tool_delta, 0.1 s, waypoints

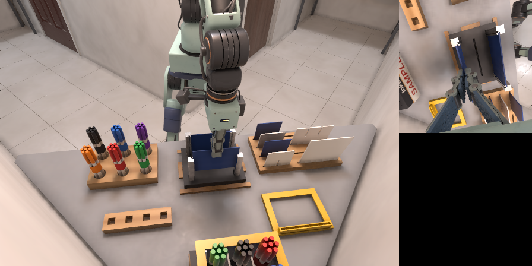R 44 479 388, -1 100 0, -12 0 99, 2. Base. Camera 625, 0 73 68, 100 0 0

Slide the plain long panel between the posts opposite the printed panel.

R499500527500500500498 B499500500
